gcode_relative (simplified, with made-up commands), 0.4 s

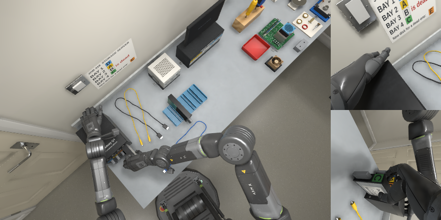R 497 82 110, 59 14 -79, -19 98 4, 41, tips 15 19 124, 24 75 125, 7 75 125, -10 41 61, -21 39 56. L 749 129 108, 30 -15 -94, -95 1 -31, 0, tips 65 -96 80, 23 -80 105, 5 -84 111, -13 -78 106, -32 -68 91. Base. Camera 420 -53 1069, 19 -12 -97, -54 -84 0

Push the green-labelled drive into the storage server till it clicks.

T1 G91 G1 X-65.1 Y-23.2 Z-17.9 A-0.4 B-3.9 C0.0 S40.2
T1 M100 (ring) 0.1 0.1 3.2
T1 M100 (little) -0.3 -0.1 1.4
T2 G91 G1 X-0.4 Y0.1 Z0.3
